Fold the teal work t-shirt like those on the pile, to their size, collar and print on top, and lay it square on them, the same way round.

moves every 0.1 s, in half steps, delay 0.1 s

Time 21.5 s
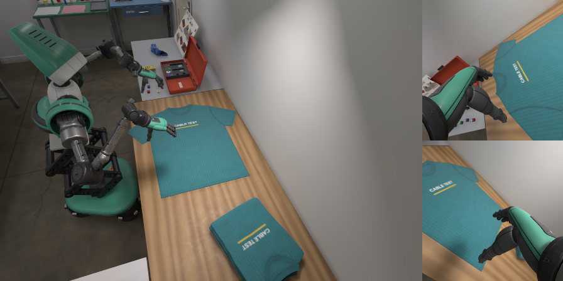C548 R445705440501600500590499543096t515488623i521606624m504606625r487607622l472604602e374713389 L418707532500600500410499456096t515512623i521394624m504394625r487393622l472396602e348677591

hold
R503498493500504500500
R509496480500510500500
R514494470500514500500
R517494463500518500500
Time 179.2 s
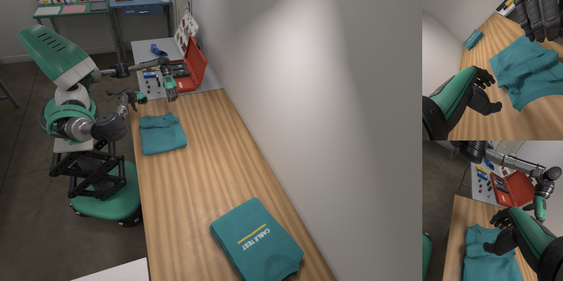C548 R396732524501599512520488597049t515515624i521579625m504579625r487579622l472582610e405667413 L438736552503600493465508593050t515485624i521421625m504421625r487420622l472418609e355719599

R513480465496516500500 L499468498507496503500
R512484466497516499500r500501500 L499470498507496503500m500499500
R511488469497514499500 L499474498506498501500
R509490473497512499500e489508476 L499476498506498501500
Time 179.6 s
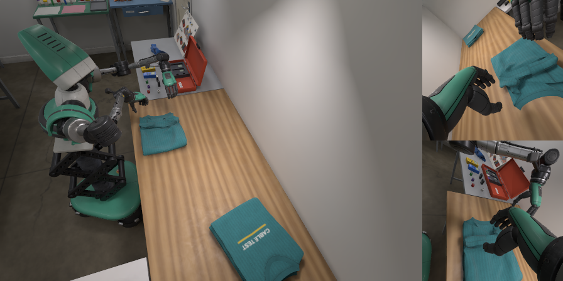C548 R398727516502600509532490594051t515514624i521580625m504580625r487580622l472583610e400666406 L437729552500600498462502593051t515486624i521420625m504420625r487420622l472417609e358715598

R506494484
hold
R500500500498500501500
hold
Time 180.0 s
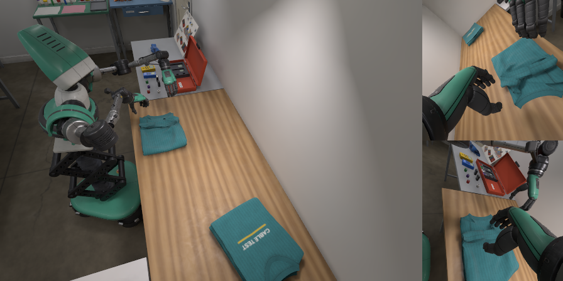C548 R400726513503600508538491592051t515514624i521580625m504580625r487581622l472583610e399667402 L437726552500600501461499592051t515486624i521420625m504420625r487420622l472417609e359713598

L500498500
hold
hold
L499498498
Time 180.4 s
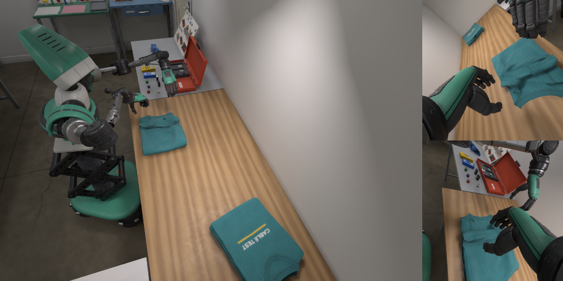C548 R400726513503600508538492592051t515514624i521580625m504580625r487581622l472583610e399667402 L437726552500600500461500592051t515486624i521420625m504420625r487420622l472417609e359713598

hold
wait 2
B500500497
B499502489
B498505477
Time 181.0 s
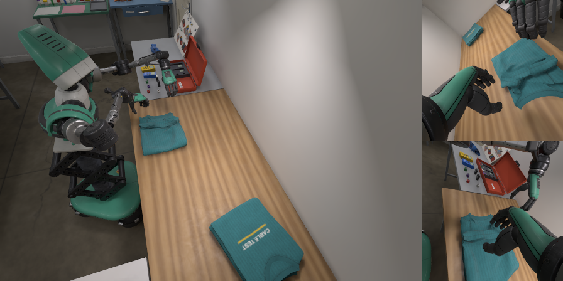C548 R400726512503600508538492592051t515514624i521580625m504580625r487581622l472583610e399667402 L437726551500600500462500592051t515486624i521420625m504420625r487420622l472417609e359713598

B497509464
B496512453
B495514443
B494515436
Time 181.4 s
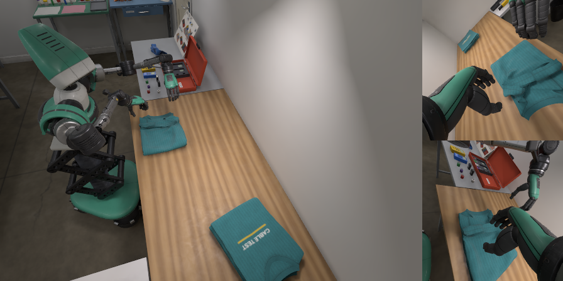C548 R399726505504600507549492587051t515514624i521580625m504580625r487581622l472583610e388667397 L441726540500600500473500596051t515486624i521420625m504420625r487420622l472417609e368713596

B494516430
B494518425
B494519423
B494518423
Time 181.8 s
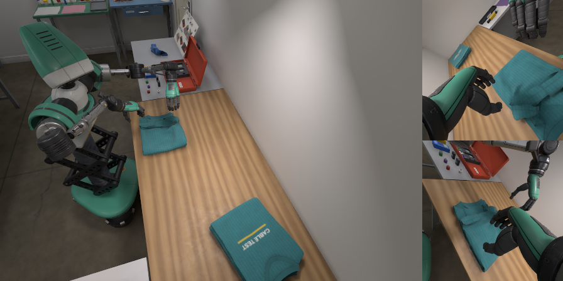C548 R397726492505600506566492574051t515514624i521580625m504580625r487581622l472583610e363667390 L445726517500600501494499600051t515486624i521420625m504420625r487420622l472417609e384713588

R499500503 B494517426
B494517430
B494516436
B495513444
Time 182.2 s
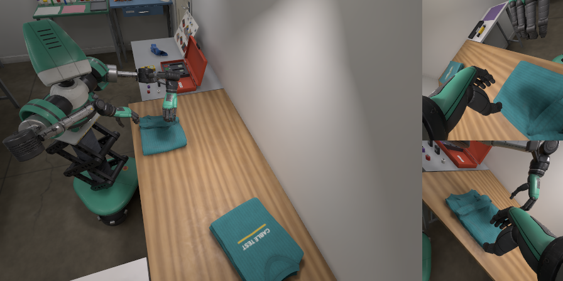C548 R391726481506600505581492558051t515514624i521580625m504580625r487581622l472583610e335667388 L444726494500600501516499599051t515486624i521420625m504420625r487420622l472417609e400713576

B496511454
B497508465
B498505477
B499502489
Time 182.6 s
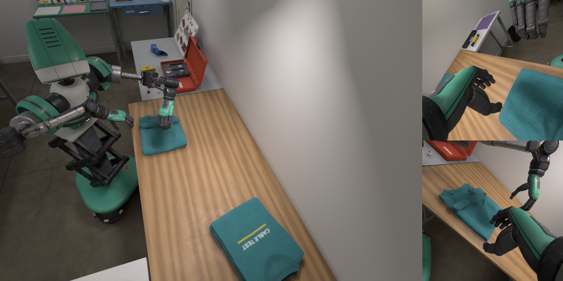C548 R387726475507600504588492547051t515514624i521580625m504580625r487581622l472583610e317667390 L441726481500600500529500596051t515486624i521420625m504420625r487420622l472417609e409713567

hold
hold
L506506501502496499500
L511514502503492501500i500501500m500501500l500501500
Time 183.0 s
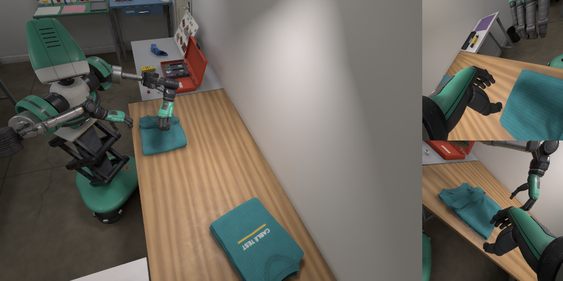C548 R386726474507600504588492546051t515514624i521580625m504580625r487581622l472583610e315667390 L440726480500600501530499596051t515486624i521420625m504420625r487420622l472417609e410713566

L514518503503488501500
L515522502504486500500t501499500i499500500r500501500
L517524504504484500500i500501500
L519524504504482500500
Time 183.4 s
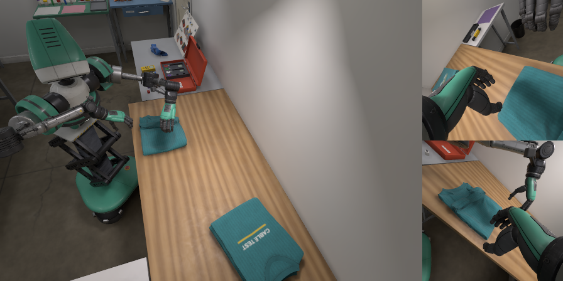C548 R386726474507600504588492546051t515514624i521580625m504580625r487581622l472583610e315667390 L444731481500600504521497598051t515486624i521421625m504420625r487420622l472418609e410714566

L521526503504482500500t500499500m500501500
L521530503504482500500r500501500l500501500
L521530503504480500500t500495500i500502500m500502500
L522530505507480500500t500499500i499500500m500501500
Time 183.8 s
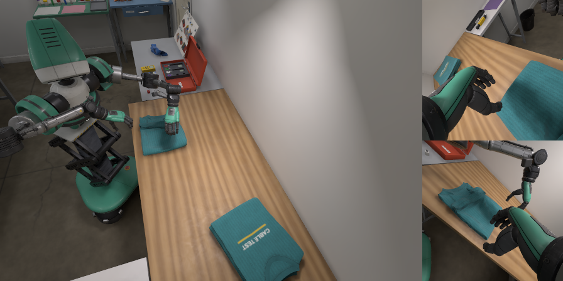C548 R386726474507600504588492546051t515514624i521580625m504580625r487581622l472583610e315667390 L448737482499600507507493600049t515485624i521421625m504421625r487421622l472419609e409715567

L524530504506480498500i500501500
L524530504504480500500r500501500l500501500
L522530505504480500500
L521530503506482498500
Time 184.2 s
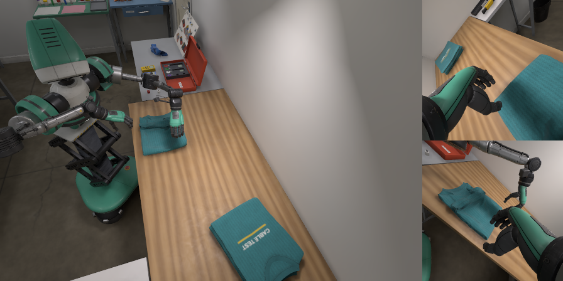C548 R386726474507600504588492546051t515514624i521580625m504580625r487581622l472583610e315667390 L453743483497599511491489599047t515484624i521422625m504422625r487422622l472419609e409717567

L521528503506482498500t500499500m500501500
L521526503504482500500t500499500m500501500r500501500l501501500
L519524504504484500500t500495500i500502500
L517522504504486500500t500499500m500501500l500501500
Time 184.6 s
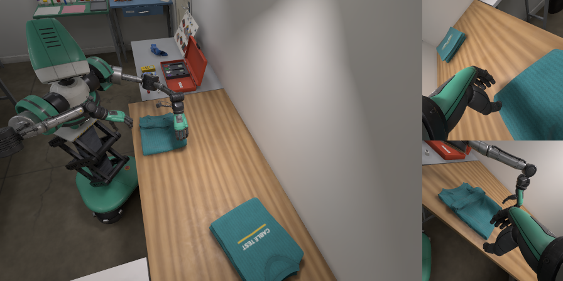C548 R386726474507600504588492546051t515514624i521580625m504580625r487581622l472583610e315667390 L458749483496599514478485596046t515483624i521422625m504423625r487422622l472420609e409718566

L514518503503488501500t500497500m500501500l500501500
L511516502503490501500t500501500
L507510500502494499500
L502502499
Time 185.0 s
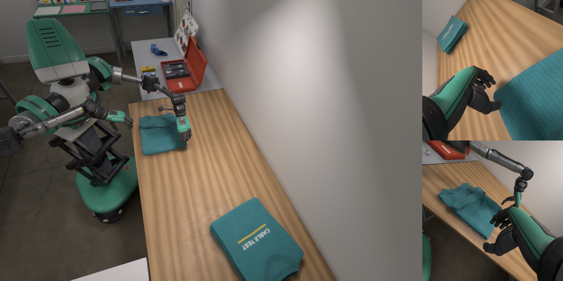C548 R386726474507600504588492546051t515514624i521580625m504580625r487581622l472583610e315667390 L461754484494598517470482594042t515481624i521424625m504424625r487423622l473421609e409718565

hold
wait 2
R501500497501502502500
R501502487502508503500
R503502475503516505500
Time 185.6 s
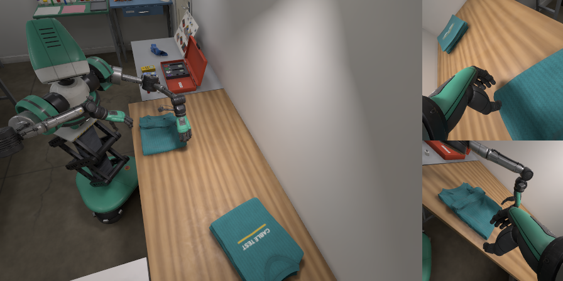C548 R386726474507600504588492546051t515514624i521580625m504580625r487581622l472583610e315667390 L461754484495598516470483594043t515482624i521424625m504424625r487423622l473421609e409719565

R501504461505526508500e476498496
R501506450509534513500e470500493
R501506438511542517500e464502492
R499508427513552520500e459504491
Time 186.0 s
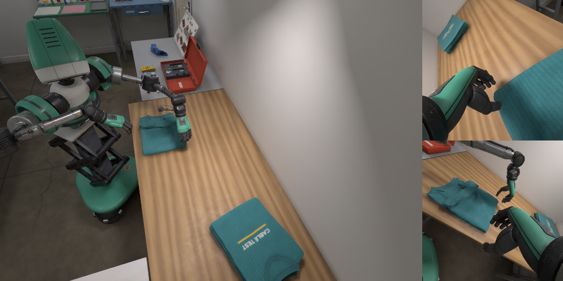C548 R387727466501600508596497529051t515514624i521580625m504580625r487581622l472583610e310667389 L461754484495598516470483594043t515482624i521424625m504424625r487423622l473421609e409719565

R493510422516560521500e453510490
R487512416521566522500e446516490
R480512413525570524500e440524488
R473514413531574526500e437532491
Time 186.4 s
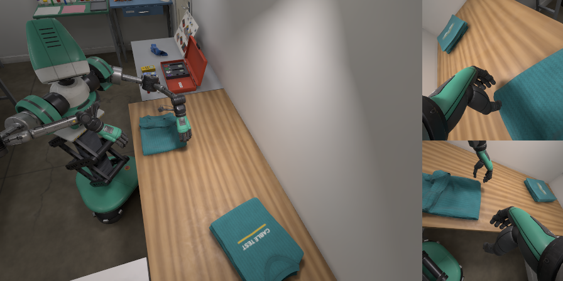C548 R385730450493597523598511487051t515514624i521580625m504580625r487581622l472583610e299670386 L461754484495598516470483594043t515482624i521424625m504424625r487423622l473421609e409719565

R472512416534574523500e432542491
R478508424531566516500e435554492
R485502436527550504500e439566494
R494496447525536494500e447580498
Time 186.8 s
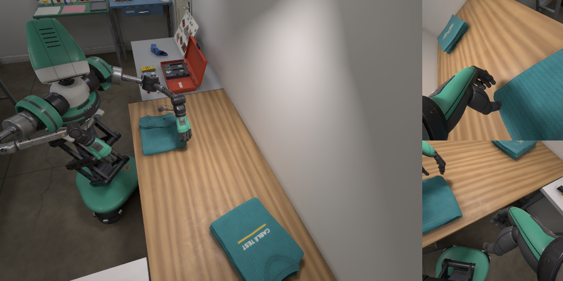C548 R380732433498587550576534445051t515514624i521580625m504580625r487581622l472583610e285680384 L461754484495598516470483594043t515482624i521424625m504424625r487423622l473421609e409719565

R501496457524528489500
R507498470525522487500e468598509
R512500485526518485500e480606510
R518500503529514486500e500610514
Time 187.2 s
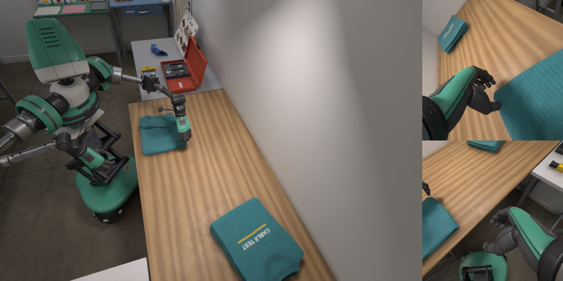C548 R380731424516575564565541436051t515514624i521580625m504580625r487581622l472583610e275699385 L461754484495598516470483594043t515482624i521424625m504424625r487423622l473421609e409719565

R524506515530510488500e516614521
R535510525529506493500e538610523
R540522533524502501500e559592522
R543532541518498510500e572568516
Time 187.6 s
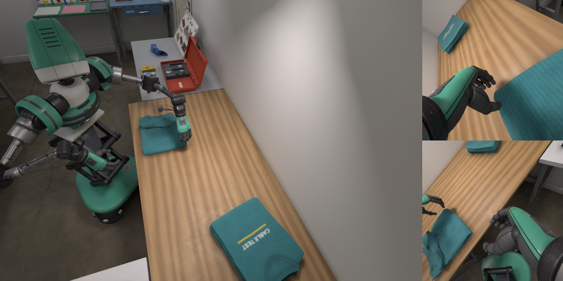C548 R386731427528557577564549441051t515514624i521580625m504580625r487581622l472583610e278723389 L461753484495598516470483594043t515482624i521424625m504424625r487423622l473421609e409718565

R544534550510494515500e582548514
R543532560504492517500e590534514
R543528570497488518500e594522513
R540526577492486517500e598510516
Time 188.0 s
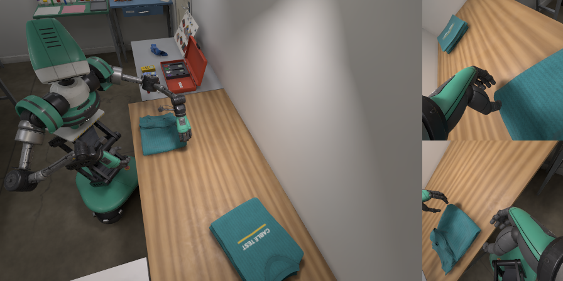C548 R396738438519552583561560448051t515514624i521580625m504580625r487581622l472583610e295735392 L461753484495598517470483594043t515482624i521424625m504424625r487423622l473421609e409719565

R538520578486484516500e599498517
R532518577481484515500e597488518
R526516574475484513500e596478519
R522514567472484511500e589470521
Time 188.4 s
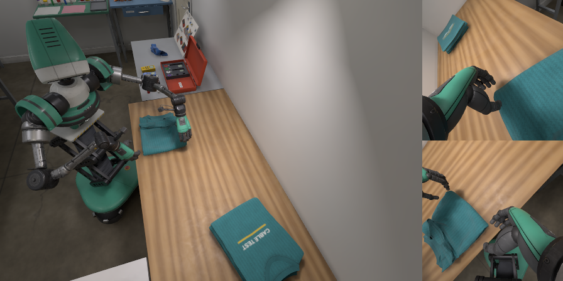C548 R403743454503561580559563450051t515514624i521580625m504580625r487581622l472583610e317736395 L461754484495598517470483594043t515482624i521424625m504424625r487423622l473421609e409719565

R519512559469486511500e583462523
R517510549465488508500e577456524
R515510538463490505500e570454524
R511508528463492502500e560452523
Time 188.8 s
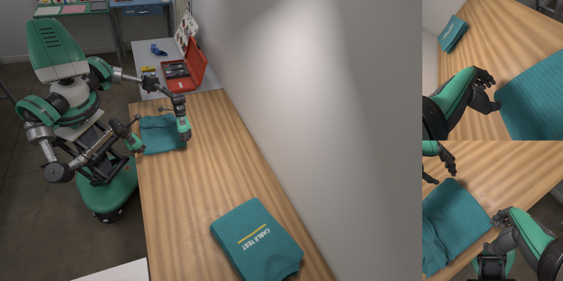C548 R407747467489577563559556442051t515514624i521580625m504580625r487581622l472583610e336728400 L461753484495598517470483594043t515482624i521424625m504424625r487423622l473421609e409718565

R510506520464494499500e553452523
R512502511466496498500e546452523
R510502505468498499500e538456523
R510498501470498498500e533460522
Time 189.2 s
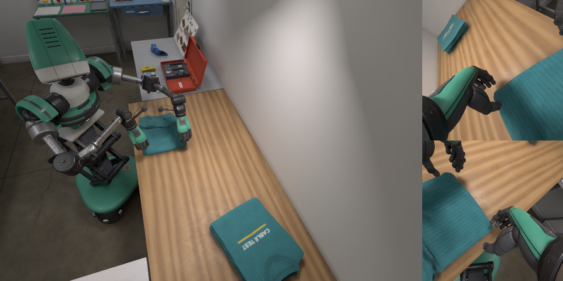C548 R410749470486591539562539432051t515514624i521580625m504580625r487581622l472583610e347717405 L461754484495598517470483594043t515482624i521424625m504424625r487423622l473421609e409719565

R509498499472498497500e526464519
R509496496476500496500e520470516
R507496496483500496500e515476512
R505498497489500498500e510484508
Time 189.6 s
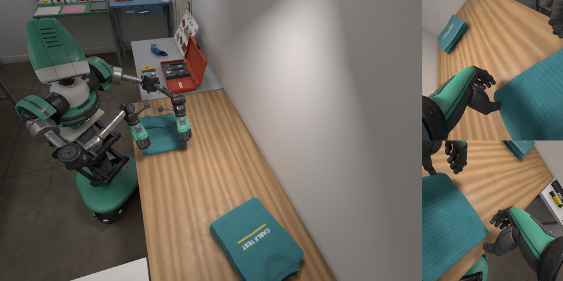C548 R412749469488597519563523426051t515514624i521580625m504580625r487581622l472583610e353709409 L461753484495598516470483594043t515482624i521424625m504424625r487423622l473421609e409718565

R503498498492500498500
hold
hold
R501506497t500501500i500499500m500499500r500499500e499496498 L500506500
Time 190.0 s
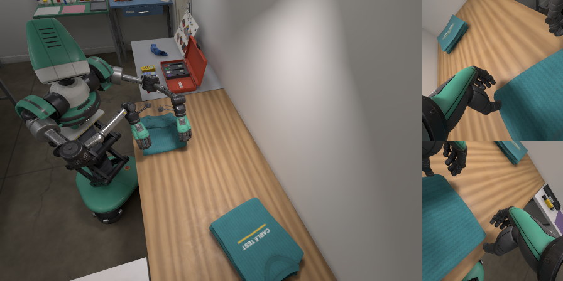C548 R413749468489599513563517424051t515514624i521580625m504580625r487581622l472583610e355707411 L461754484495598516470483594043t515482624i521424625m504424625r487423622l473421609e409719565

R502516496t501503500r500496500l500496500e498492497 L502512499
R504522495t501511499i499494500m500497500e498492497 L503516498
R504526495t500501500i500499500m500499500e498496497 L503518498
R506528494t500509499i500494500m500496500e499502498 L502522499
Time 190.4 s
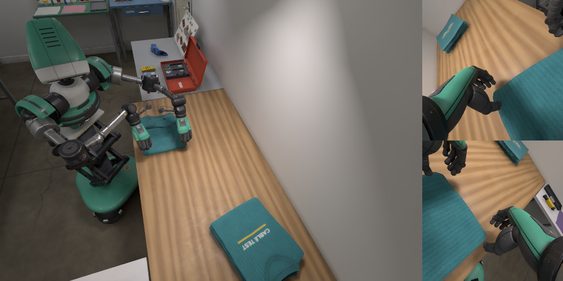C548 R414752468489598513563517425046t515517624i521578625m504579625r487578622l472580610e355706410 L461756484495598516470483594043t515482624i521424625m504424625r487423622l473421609e408719564

R506530494t500497500i501500500m500499500 L502524499
R505532497i500499500m500499500 L502526499
R503532498i500502500 L502524499
R502532499 L502524499
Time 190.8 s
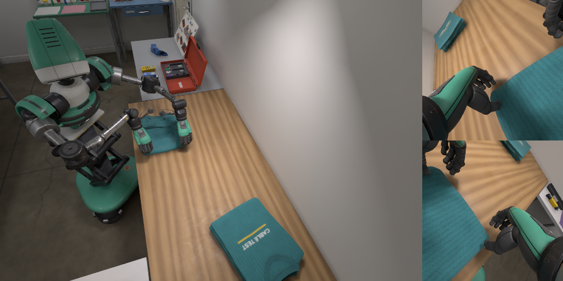C548 R415758467489598513563517424041t515520624i521575625m504576625r487577622l472579610e354708410 L462761483494598517470483594043t515482624i521424625m504424625r487423622l473421609e408721564

R501530497 L500524500
R501530497 L499524498
R500528500 L499520498
R498524501 L500516500
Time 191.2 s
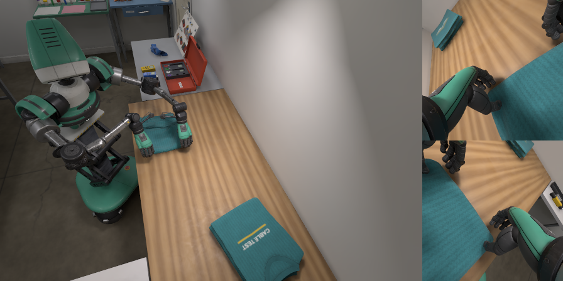C548 R416765466489598513563517425043t515518624i521576625m504576625r487577622l472579610e354711410 L462766483494598516470483594043t515482624i521424625m504424625r487423622l473421609e407723563

R498518501 L500514500
R500514500 L500514500
R500512500 L498512501
R500512500 L498512501e500498504
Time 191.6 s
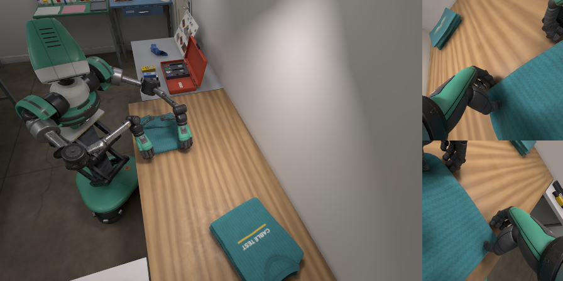C548 R415770466489598513563517425043t515518624i521576625m504576625r487577622l472579610e353713410 L462770483495598516470483594043t515482624i521424625m504424625r487423622l473421609e407724563

R500512500 L500512500
hold
Li500499500
hold
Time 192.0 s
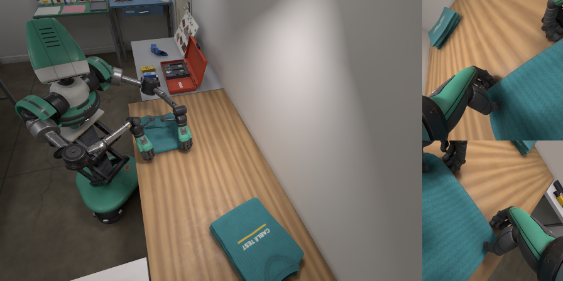C548 R416771466489599513563517424044t515517624i521576625m504576625r487577622l472579610e353714411 L462771483495598516470483594044t515483624i521425625m504424625r487423622l473421609e407724563

hold
Rt500502500i500499500m500499500r500495500l500496500 L501504502t500498500i500500501r500505500l500505500
R498506501t500508500i500497500m500498500r500494500l500494500 Lt500492499i500503500m500502500r500507500l500506500
Rt501514498i500493499m500496499 Lt501486498i500506499m500504499
Rt501516497i500491499m500496499r500497500l500497500 Lt501483497i499509499m500505499l500503500
R498504501t501515497i500491499m500495499r500497500l500497500 L498504501t501484497i499508499m500505499r500503500l500503500
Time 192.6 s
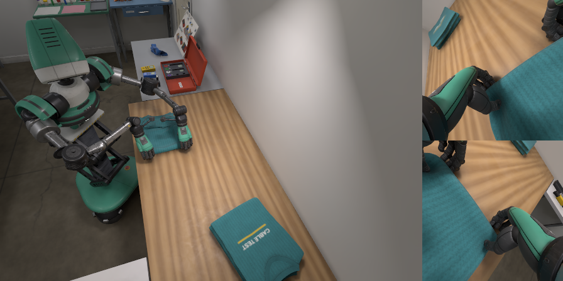C548 R416771466490599513563517424036t515523624i521574625m504574625r487572622l472574610e353714411 L462771483495599516470483594037t515478624i521427625m504426625r487429622l472427609e407724563

Rt500509498r500496500l500496500 L498502501i500506499m500505499r500503500l500504500
Rt500503500i500498500m500497500r500496500l501495500 Lt500494499m500504500r500505500l500505500
R500502500t500500501r500496500 Lt500499500i500501500
Rt499497501i500501500r500499500l500499500 L501504502t500502501i500499501m500501501r500501500l500501500
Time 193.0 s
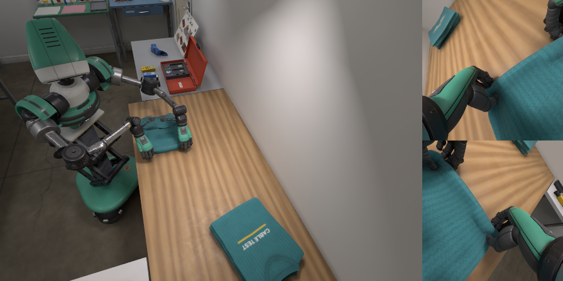C548 R415772467489598513563517425020t516533622i521566624m504569624r487568622l472570610e353714411 L462771483495598516470483594019t516467622i521435624m504431624r487432622l472431609e407724564

R498502501t499493502i500502501m500499501r500502500l500503500 L499504503t500507502i500497501r500497500l500497500
Rt499498501i500501501m500501501r500498500l500498500 Lt500502501i500499500r500501500l500501500
R497502502t500502500i500498500m500499500r500498500 L499504503t500498500i500501500m500501500r500503500
Rt500506499i500497500r500497500 Lt500495500i500503500l500503500
